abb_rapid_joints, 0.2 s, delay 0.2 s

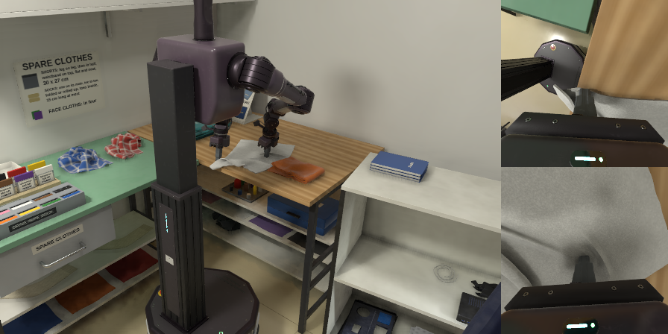R joints 62 6 -96 59 -51 -19 44, 523 56 818, 17 21 -96, 98 0 17, 0. L joints 63 47 -106 104 -64 -16 66, 311 188 818, -19 -4 -98, 96 20 -19, 0. Torso joints 838. Base. Camera -1002 -1077 1661, 70 57 -43, 64 -77 2
T_ROB_R: MoveAbsJ [62.0,5.8,-95.6,59.1,-51.2,-18.8,44.3], vmax, fine, tool0;
T_ROB_R: g_MoveTo 0.0;
T_ROB_L: MoveAbsJ [63.0,46.7,-105.6,103.7,-63.6,-16.1,66.0], vmax, fine, tool0;
T_ROB_L: g_MoveTo 0.0;
Set_torso [838.4];
Set_base [0.0,0.0,0.0];

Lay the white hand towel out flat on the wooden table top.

T_ROB_R: MoveAbsJ [61.9,5.7,-95.6,58.9,-51.1,-18.8,44.3], vmax, fine, tool0;
T_ROB_L: MoveAbsJ [62.7,47.4,-107.5,107.2,-62.7,-17.6,68.4], vmax, fine, tool0;
Set_base [-0.2,-0.2,0.0];
